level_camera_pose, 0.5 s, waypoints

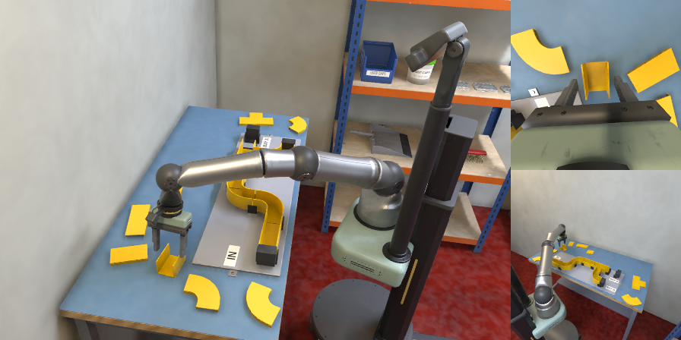R -215 907 890, -6 98 -20, -96 0 29, 69. Base. Camera 980, 2 58 82, 100 -3 0
R446727472494598480404500529069 B500500500

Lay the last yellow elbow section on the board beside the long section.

R446736473494598480405500530069
